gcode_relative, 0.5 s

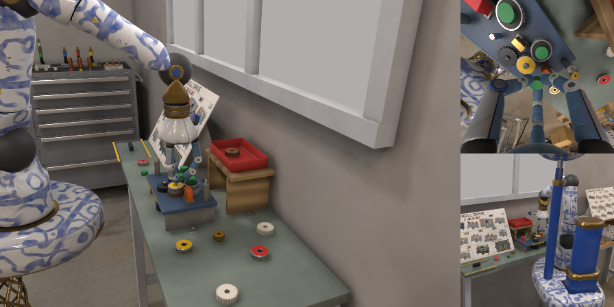R 437 47 128, 1 0 -100, 64 -76 0, 15, tips 0 -15 146, 13 7 146, -13 9 146. Base. Camera 567 -746 502, -1 93 -37, 100 2 2

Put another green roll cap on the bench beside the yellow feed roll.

G91 G1 X42.0 Y-70.0 Z-15.4 A-0.5 B0.5 C48.0 S22.8
M100 (index) 0.0 1.4 -0.2
M100 (middle) -0.1 -1.3 -0.6
